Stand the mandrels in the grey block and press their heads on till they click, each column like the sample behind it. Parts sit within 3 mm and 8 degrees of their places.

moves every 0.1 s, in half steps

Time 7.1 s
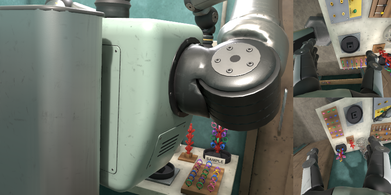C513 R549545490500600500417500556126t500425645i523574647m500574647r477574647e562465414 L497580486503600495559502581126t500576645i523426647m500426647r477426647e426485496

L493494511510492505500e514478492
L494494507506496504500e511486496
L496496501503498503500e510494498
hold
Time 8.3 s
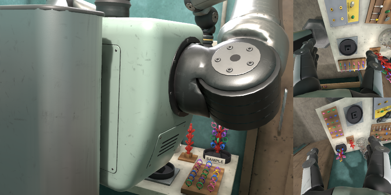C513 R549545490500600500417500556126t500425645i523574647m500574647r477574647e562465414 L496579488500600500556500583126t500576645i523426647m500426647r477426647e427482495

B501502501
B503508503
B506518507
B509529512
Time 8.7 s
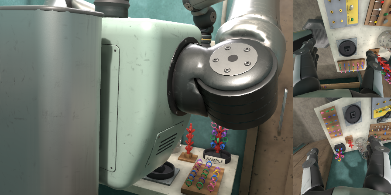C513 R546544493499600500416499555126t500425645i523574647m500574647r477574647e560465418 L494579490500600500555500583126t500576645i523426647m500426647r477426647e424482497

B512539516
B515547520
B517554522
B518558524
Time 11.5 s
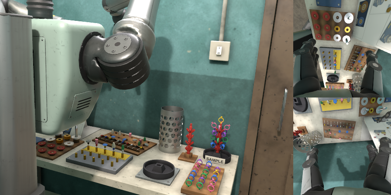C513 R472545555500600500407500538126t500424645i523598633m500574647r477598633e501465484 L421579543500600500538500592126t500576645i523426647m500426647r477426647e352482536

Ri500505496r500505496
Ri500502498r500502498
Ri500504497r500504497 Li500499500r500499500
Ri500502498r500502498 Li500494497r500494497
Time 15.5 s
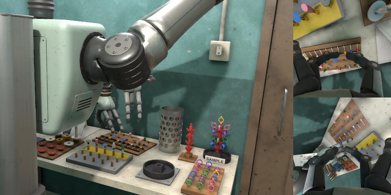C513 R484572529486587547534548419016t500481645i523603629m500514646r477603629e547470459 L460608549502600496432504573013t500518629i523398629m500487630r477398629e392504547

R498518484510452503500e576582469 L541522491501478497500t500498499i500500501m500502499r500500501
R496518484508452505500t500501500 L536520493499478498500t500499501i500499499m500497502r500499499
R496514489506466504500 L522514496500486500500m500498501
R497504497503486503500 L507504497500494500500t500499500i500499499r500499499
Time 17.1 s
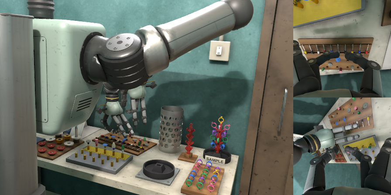C513 R484576526468584544556555438016t500482645i523603629m500515647r477603629e560484451 L467612548503600497422505562012t500516629i523397629m500486630r477397629e398508546

R492508497505476502500 L526514495501484497500
R492514495506464504500 L521522492500484500500
R489518493507456506500e522544491 L511524496500490500500
R485520493507452508500e519554499 L503526497
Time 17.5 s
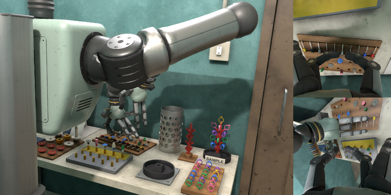C513 R481580525455581538568559456016t500482645i523603629m500515647r477603629e564491449 L472617547504600497416505553012t500516629i523397629m500486630r477397629e402513546

R485518493505454509500 L497522499
R487512494505464507500 L497512499
R490508497504474505500 L497504499
hold
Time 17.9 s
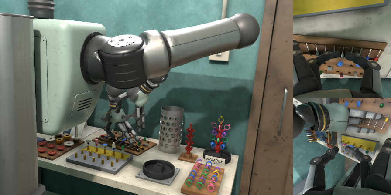C513 R479583524441577526574564479016t500482645i523603629m500515647r477603629e566497450 L472620547504600497415505553012t500516629i523397629m500486630r477397629e403515546

R497500497501496502500
hold
R497498499
hold
hold
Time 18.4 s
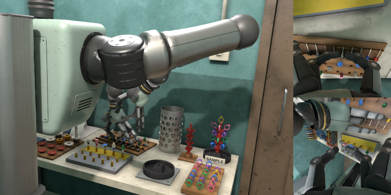C513 R479583524440576525574564480016t500482645i523603629m500515647r477603629e566498450 L472620547504600497416505553012t500516629i523397629m500486630r477397629e403515546

hold
R496498500
hold
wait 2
L497506499
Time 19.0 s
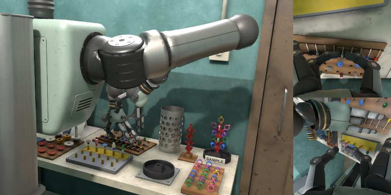C513 R478583524440576525574564480016t500482645i523603629m500515647r477603629e566498451 L472620547504600497416505553012t500516629i523397629m500486630r477397629e403515546

L497514499500498500500
L497518499
L500516500
L499510498
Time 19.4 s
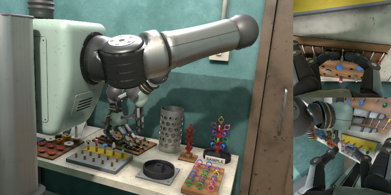C513 R478583524440576525574564480016t500482645i523603629m500515647r477603629e566498451 L472624547504600497415505552011t500515628i523397629m500486630r477397629e404517546

L497506499
Lt500501501
Lt500501502
Lt500500502m500502500
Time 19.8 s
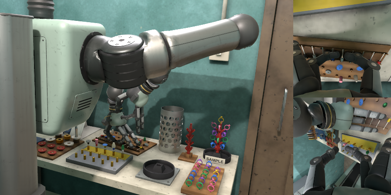C513 R478583524440576525574564480016t500482645i523603629m500515647r477603629e566498451 L472624547504600498415505552010t500514627i523397629m500487630r477397629e404517545

Lt500496502m500505500
hold
Lt500497501m500505500
L499504496t500497501m500505500
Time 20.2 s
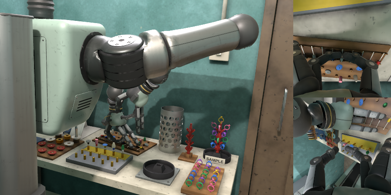C513 R478583524440576525574564480016t500482645i523603629m500515647r477603629e566498451 L472624547504600498415505552001t500510628i523397629m500492631r477397629e404517545

Lt500497501m500505500
Lt500497501
Lt500497501
Lt500500499i500501501m500504497r500501501
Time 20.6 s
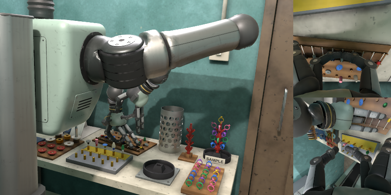C513 R478583524440576525574564480016t500482645i523603629m500515647r477603629e566498451 L472624547504600498415505552000t500508628i523397629m500494631r477397629e404517545

Lt500499499i500505504m500505497r500505504
Li500506505r500506505
Lt500498499i500506505m500505498r500506505
L495496498i500506505r500506505
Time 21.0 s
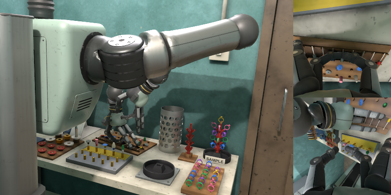C513 R478583524440576525574564480016t500482645i523603629m500515647r477603629e566498451 L472624547505600498415505552000t500509628i523403634m500495630r477400631e404517546

L493482498499504498500i500506504m500504498r500506505
L485466499503510497500r500506505
L473454502511522494500e462456506
L463446499517534489500
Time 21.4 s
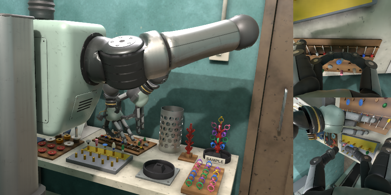C513 R479583524440576525574564480016t500482645i523603629m500515647r477603629e566498450 L468617548508600502423505563000t500509628i523409637m500495630r477406636e398512547

L460444491520546484500
R497498499 L464444484521556477500t500497498i500501501m500504498r500500499
L471450479520560473500
L477458474517558472500r500501500
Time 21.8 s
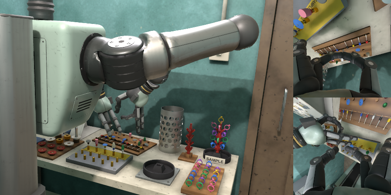C513 R478583524440576525574564480016t500482645i523603629m500515647r477603629e566498450 L462605544529595510456504590000t500509628i523409638m500496630r477407636e378503547

L483464472514558469500r500502501e398502492
R496502501 L489468470511558468500e393510487
R490510502499500498500 L496472467506558466500e404524483
R484518504 L504478464502560465500
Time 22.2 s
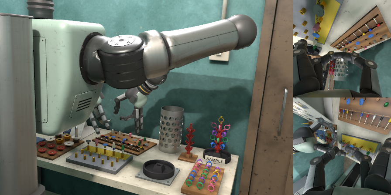C513 R477584524441577525574564480016t500482645i523603629m500515647r477603629e565498452 L461598537554584498500502600000t500508628i523409638m500496630r477409637e356505545

R483518506 L512482463500560466500
R487514505 L519492465498552471500
L527500469495540476500
R499500498 L523502476496526484500
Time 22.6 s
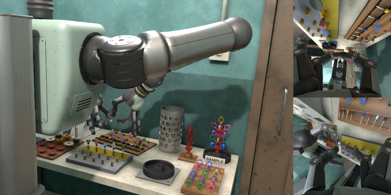C513 R475587526441577524574564480016t500482645i523603629m500515647r477603629e564500456 L466597530565572475535500594000t500508628i523409638m500496630r477409638e349512543

L512500487497512493500
R499498496 L502500495
hold
hold
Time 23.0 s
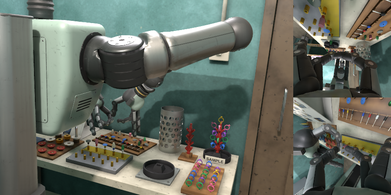C513 R475587526441577525574564480016t500482645i523603629m500515647r477603629e564500456 L466597529565571473538501592000t500508628i523409638m500496630r477409638e350514544

hold
hold
R501498497
R503498497 L501500497
hold
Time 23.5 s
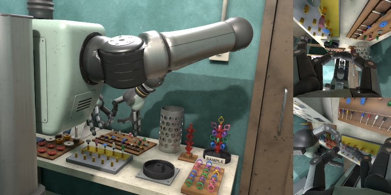C513 R475587526441577525574564480016t500482645i523603629m500515647r477603629e564500455 L467597529565571473538501593000t500508628i523409638m500496630r477409638e350514544

R499500498
hold
hold
R494506500500502500500
R486514503498502501500 Lt500497498m500503499
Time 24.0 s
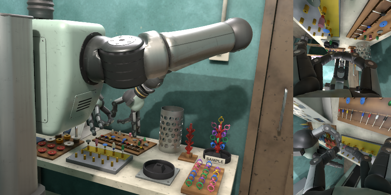C513 R474588526441577525574564479016t500482645i523603629m500515647r477603629e564500456 L467597529565571473538501593000t500508628i523409638m500496630r477409638e350514544

R481520505
R481520505
R486514503
R491508499 L499498498
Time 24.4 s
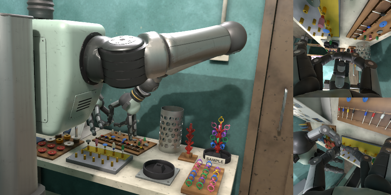C513 R471592527441577524574564479016t500482645i523603629m500515647r477603629e562502460 L467597529565571473538501593000t500509628i523409638m500496630r477409638e350514544

R495504498
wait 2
Rt500502500m500498500
Rt500506500m500495500
hold
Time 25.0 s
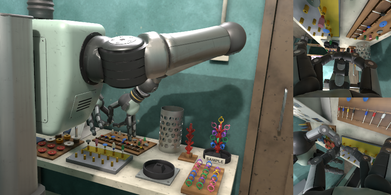C513 R470593527441577524574564479011t500485645i523603629m500513647r477603629e561503461 L467597529565571473538501593000t500509628i523409638m500496630r477409638e350514544

Rt500506500m500494500
Rt500506500m500494500
Rt500506500m500494500 Lt500496497m500502499
Rt500503498m500496498 Li500502501r500502502
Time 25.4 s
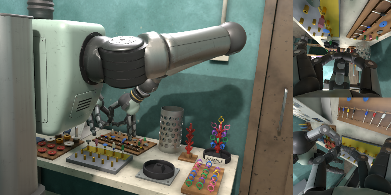C513 R470592527441577524574564479004t500487647i523603629m500509648r477603629e562503461 L467597529565571473538501593000t500509628i523409638m500496630r477409638e350514544

Rt500506497i500498502m500492496r500498502 Li500504502r500504503
Rt500510495i500494505m500487493r500494505 Li500505503r500505503
Ri500492506r500492506 Lm500502500r500505503
Rt500511495i500493506m500487494r500493506
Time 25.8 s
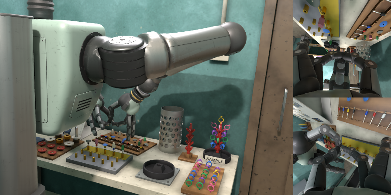C513 R470593527441577524574564479003t500488645i523596634m500508646r477596634e562503461 L467597529565571473538501593000t500508628i523414641m500496630r477414641e350514544

Ri500494505r500494505 Li500502501r500502501
Ri500493505r500493505
Rt500510496i500494504r500494504 Lm500503499
Lr500501500
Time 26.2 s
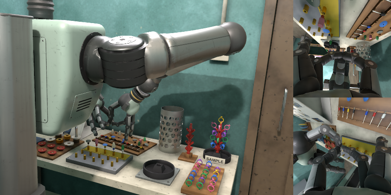C513 R470593527441577524574564479002t500488645i523589640m500508646r477589640e562503461 L467597529565571473538501593000t500508628i523416642m500496631r477416642e351514544

Rt500508497i500498501m500490496r500498501
Rt500503499i500501500m500496499r500501500 Lm500502499
Rt500499500i500502499m500501500r500502499
Lr500499500
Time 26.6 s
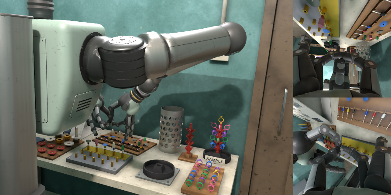C513 R470593527441577524574564479005t500486646i523590639m500509647r477590639e562503461 L467597529565571473538501593000t500508628i523416642m500496631r477417642e350514544

Rt500499500
Rm500501500
Rt500498500m500503500
Rt500496499m500504499
Rt500496499
Rt500496499m500502500
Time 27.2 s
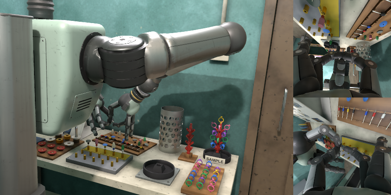C513 R470593527441577524574564479012t500483645i523591639m500513646r477591639e562503461 L467597529565571473538501593000t500508628i523416642m500496631r477416642e350514544

Rt500499500i500504497r500504497
R498500501t500501500i500506495m500501501r500506495 Lt500496497i500501501m500503499r500501501
Ri500511490m500499500r500511490
Rt500505500m500496500
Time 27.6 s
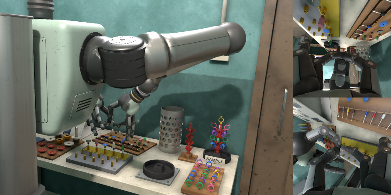C513 R470593528441577524574564479014t500482645i523596635m500514647r477596635e561503461 L467597529565571473538501593000t500508628i523416642m500496631r477416642e350514544

Rt500505500i500507494m500495500r500507494
Rt500505500m500495500
R499500498t500506500m500495500 Li500499499r500499499
Rt500506500m500499500
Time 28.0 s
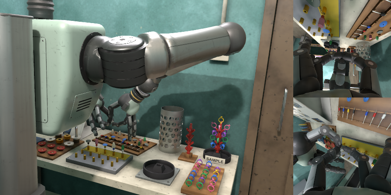C513 R470593528441577524574564479006t500486646i523603629m500509647r477603629e561503461 L467597529565571473538501593000t500508628i523417643m500496631r477416642e350514544

Rt500507499
Rt500508499
Rt500505498i500499501m500494498r500499501
Rt500507496i500497503m500488495r500497503 Li500498499r500499499
Rt500510495i500494505m500484493r500494505 Li500497499r500498499
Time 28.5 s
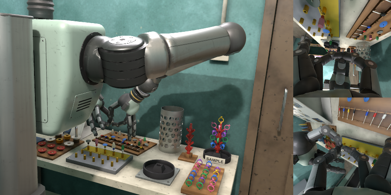C513 R470593528441577525574564479004t500488646i523602630m500510647r477602630e561503461 L467597529565571473538501593000t500508629i523416642m500496631r477415642e351514544

Ri500494505r500494505 Li500496498r500496498
Ri500494505r500494505 Li500497498r500496498
Ri500494505r500494505 Li500497498r500497498
Ri500493505r500493505
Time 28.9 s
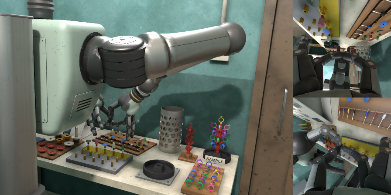C513 R470593528441577525574564479003t500488646i523595635m500508647r477595635e561503461 L467597529565571473538501593000t500508629i523412640m500496631r477411640e350514544

Ri500493505r500493505
Ri500493504r500493504
Rt500508496m500489495
Rt500503499i500501500m500496499r500501500
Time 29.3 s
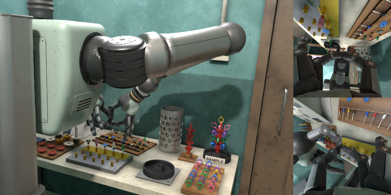C513 R470593528441577525574564479003t500488646i523587641m500508647r477587641e561503461 L467597529565571473538501593000t500508629i523410639m500496631r477410639e350514544

Rt500499500i500505497m500501500r500505497
hold
Rt500499500i500502498m500501500r500502498
Ri500501499r500501499
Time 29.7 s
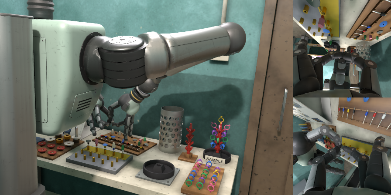C513 R470593528441577524574564479007t500485646i523588640m500510647r477588640e561503461 L467597529565571473538501593000t500508629i523410639m500496631r477410639e350514544

Rt500498500i500500499m500503500r500500499
Rt500496499m500505499
Ri500510493r500510493
Rt500497499m500502500
